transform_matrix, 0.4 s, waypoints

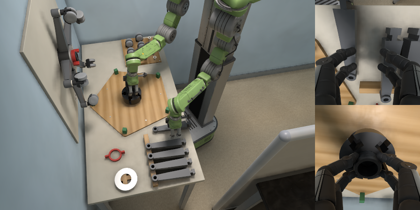R 459 -66 74, 13 -1 -99, 21 98 1, 32, tips 20 -23 145, 18 25 146, -18 25 145, -18 -24 145. L 381 296 56, 0 0 -100, 35 94 0, 46, tips 18 31 146, 18 -30 147, -18 -30 147, -18 30 147. Base. Camera 803 806 1259, -30 -48 -82, -86 52 1
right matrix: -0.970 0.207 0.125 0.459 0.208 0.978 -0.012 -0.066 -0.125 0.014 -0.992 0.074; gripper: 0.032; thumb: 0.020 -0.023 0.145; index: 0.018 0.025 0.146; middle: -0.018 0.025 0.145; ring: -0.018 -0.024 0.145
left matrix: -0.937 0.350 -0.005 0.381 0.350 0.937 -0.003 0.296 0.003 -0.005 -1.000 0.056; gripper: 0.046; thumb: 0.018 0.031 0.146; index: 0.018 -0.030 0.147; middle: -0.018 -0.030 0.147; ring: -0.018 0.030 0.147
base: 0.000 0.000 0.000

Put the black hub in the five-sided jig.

right matrix: -0.970 0.207 0.126 0.459 0.207 0.978 -0.012 -0.066 -0.125 0.014 -0.992 0.059; gripper: 0.017; thumb: 0.018 0.014 0.124; index: 0.020 -0.029 0.105; middle: -0.016 -0.029 0.105; ring: -0.016 0.028 0.109
left matrix: -0.937 0.350 -0.004 0.381 0.350 0.937 -0.003 0.296 0.003 -0.005 -1.000 0.056; index: 0.018 -0.031 0.147; middle: -0.018 -0.031 0.147; ring: -0.018 0.031 0.147
